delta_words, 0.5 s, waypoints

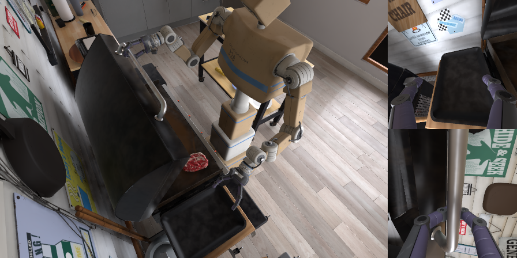R -329 623 895, -87 14 -48, -12 -99 -7, 0, tips 0 -6 146, 0 4 146. L 148 941 294, -58 56 -59, -55 27 79, 121, tips 0 69 146, 0 -69 147. Camera 2056, 1 82 58, 100 -1 0

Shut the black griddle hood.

R right 58 down 40 away 33 tipnear 3 ccw 2 tipleft 5 open 1t500521488i500469479 L right 0 open 1i500499500
